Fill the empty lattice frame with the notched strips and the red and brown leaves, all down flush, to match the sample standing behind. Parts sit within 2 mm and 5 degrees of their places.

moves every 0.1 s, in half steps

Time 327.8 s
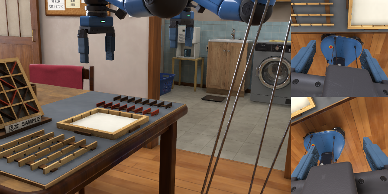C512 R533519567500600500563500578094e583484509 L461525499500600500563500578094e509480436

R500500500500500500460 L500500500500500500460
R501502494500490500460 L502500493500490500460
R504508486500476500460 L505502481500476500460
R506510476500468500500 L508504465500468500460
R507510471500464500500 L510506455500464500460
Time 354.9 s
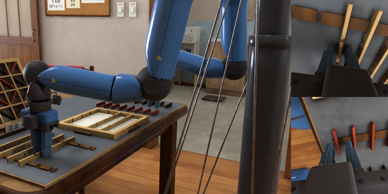C512 R508583582500600500412500548026e581535551 L424590471500600500412500547026e504534463

hold
hold
hold
hold
hold
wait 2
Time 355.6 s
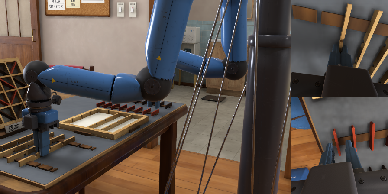C512 R508583582500600500412500548026e581535551 L424590471500600500412500547005e504534463

L500478500
L502458504
L506458524
L513470548
L519482572
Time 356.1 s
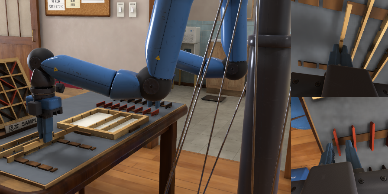C512 R508583582500600500412500548026e581535551 L426581479500600500412500547005e504534464

L524492589
L528498596
L526500597
L526500597
L526500597
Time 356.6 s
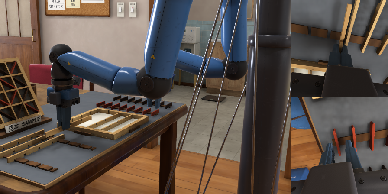C512 R508583582500600500412500548026e581535551 L434581505500600499412500547005e504534468

L525500598
L525500598
L526498597
L526500597
L525504598
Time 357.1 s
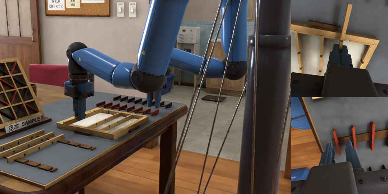C512 R508583582500600500412500548026e581535551 L441581533500600499412500547005e500532478

L524510594
L519512572
L512510546
L505504522
L501500506
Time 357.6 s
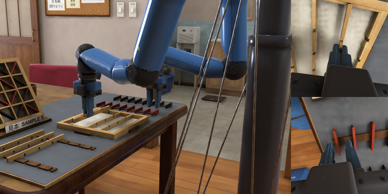C512 R508583583500600500412500548026e581535551 L445583547500600500412500547005e497529486

hold
hold
L499502498
L499504498
L499510498
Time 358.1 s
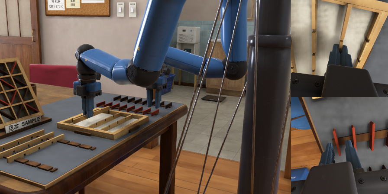C512 R508583582500600500412500548026e581535551 L445584547500600500412500547005e497529486

L500514500
L500510500
L500502500
hold
hold
L500506500
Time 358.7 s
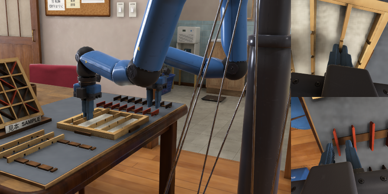C512 R508583582500600500412500548026e581535551 L445586547500600500412500547005e497529486

L500512500
L500514500
L500512500
hold
hold
L502502499500500500521
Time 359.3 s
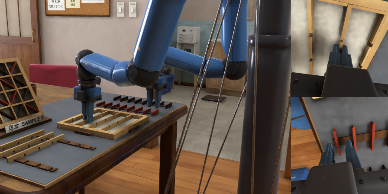C512 R508583582500600500412500548026e581535551 L445588547500600500412500547005e497529486

hold
hold
hold
hold
hold
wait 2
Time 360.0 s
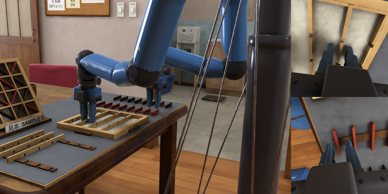C512 R508583582500600500412500548026e581535551 L445589546500600500412500547026e497529486

L500482500
L498464496
L491462480
L484470459
L477482437
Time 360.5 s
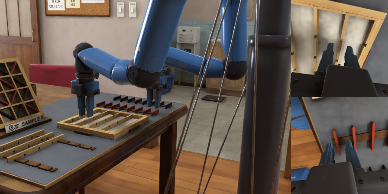C512 R508583583500600500412500548026e581535551 L444582543500600500412500547026e498530484

L471494422
L468500417
L469500414
L470500416
L468500417
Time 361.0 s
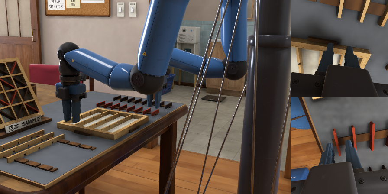C512 R508583582500600500412500548026e581535551 L435580521500600501412500547026e500533474

L468502417
L469502419
L477506437
L485508460
L494506481
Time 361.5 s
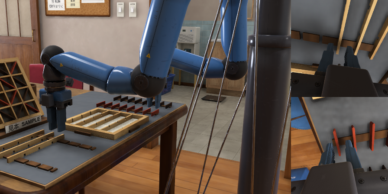C512 R508583582500600500412500548026e581535551 L428582501500600501412500547026e500533469

hold
L501500502
hold
hold
hold
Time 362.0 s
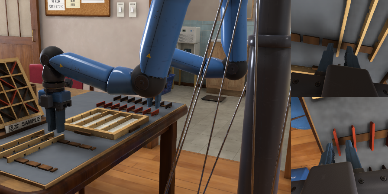C512 R508583582500600500412500548026e581535551 L427582500500600500412500547026e500533469

L485510474
L472522449
L473526447
L479526457
L487520477
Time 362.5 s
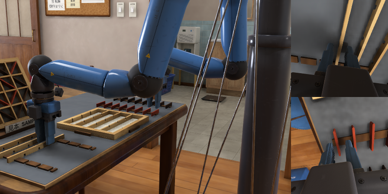C512 R508583582500600500412500548026e581535551 L422588490501600501412500547026e498533467

L496512493
L500506500
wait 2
L500500500500500500474
hold
L500498500
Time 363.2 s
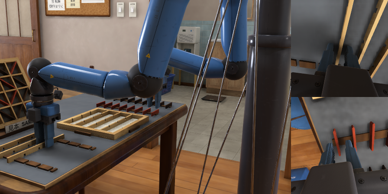C512 R508583582500600500412500548026e581535551 L421590489500600500412500547026e498533467

hold
hold
hold
hold
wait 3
L500478500
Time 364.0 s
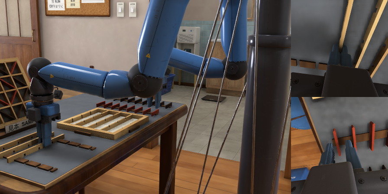C512 R508583582500600500412500548026e581535551 L421590489500600500412500547005e498533467

L502458504500502500500
L512460514500516500500
L524470528500528500500
L536482544500534500500
L544494555500538500500
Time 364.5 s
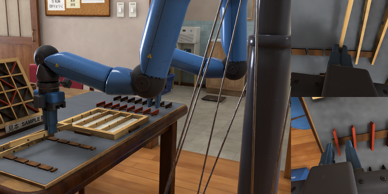C512 R508583582500600500412500548026e581535551 L426581495500600500422500563005e500533468

L546498559500538500500
L546500559500538500500
L546500559500538500500
L547500561502538499500
L547500561501536497500
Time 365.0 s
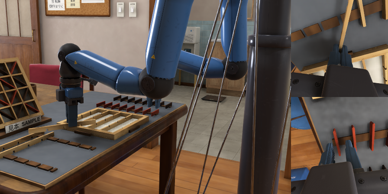C512 R508583582500600500412500548026e581535551 L439581512499600500450500587005e506534469

L546500559500536500500
L546500559500538500500
L546500559502538499500
L546498559502538499500
L547498561500538500500
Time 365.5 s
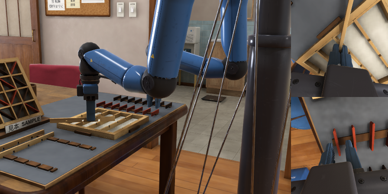C512 R508583582500600500412500548026e581535551 L452580528499600500485500599005e508534472

L547500561500538500500
L546500559502538499500
L546498559501538497500
L546500559499536498500
L546504559500536500500
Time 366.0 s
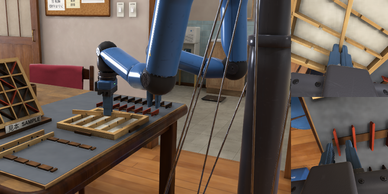C512 R508583582500600500412500548026e581535551 L464581543500600500518500598005e508533479

L545510557502538499500
L534512545502534499500
L520510528502526499500
L509504513502514499500
hold
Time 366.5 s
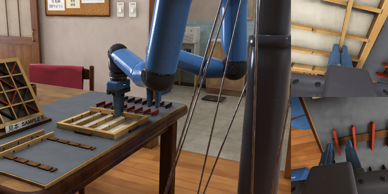C512 R508583582500600500412500548026e581535551 L473583555500600500547500588005e508532484

hold
hold
L499502498
L499504498
L499510498
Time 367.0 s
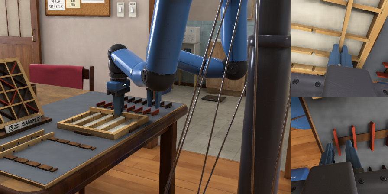C512 R508583582500600500412500548026e581535551 L473584555500600500547499588005e508532483

L502514499
hold
L502504499
hold
hold
L502494499
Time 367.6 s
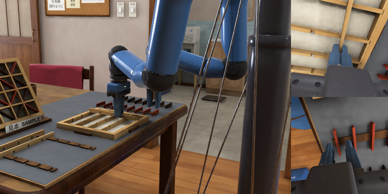C512 R508583582500600500412500548026e581535551 L473585555499600501547500588005e508532483

L502486499
L500488500
hold
hold
L500500500
L500502500500502500500
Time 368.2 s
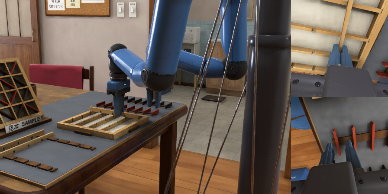C512 R508583582500600500412500548026e581535551 L473583555500600500547500588005e508532483

L500510500
L500514500
hold
L500502500
hold
hold
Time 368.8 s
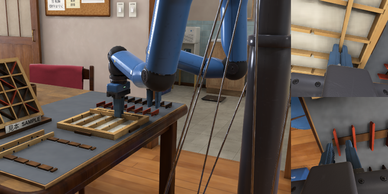C512 R508583582500600500412500548026e581535551 L473585555500600500547500588005e508532483

L500506500
L500514500
L500514500
L500510500
L500506500
